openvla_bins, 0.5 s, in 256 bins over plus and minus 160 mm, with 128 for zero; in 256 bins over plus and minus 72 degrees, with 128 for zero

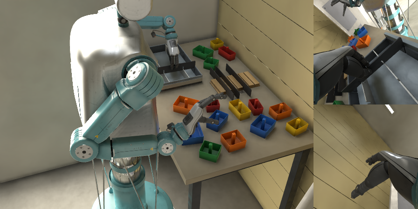R 218 17 1273, 95 -14 29, 7 -80 -60, 96, tips 15 -12 123, 21 106 124, 4 106 125. L 84 -202 1890, 4 81 58, -29 -55 78, 0, tips 15 -39 124, 22 -53 125, 4 -53 125. Base. Camera 1107, -3 -78 -62

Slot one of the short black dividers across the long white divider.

128 128 128 128 128 128 255 128 128 128 128 128 128 128 128 128 128 130 130 129 129 126 0 128 128 128 128 128 128 128 128 128 128 128 128
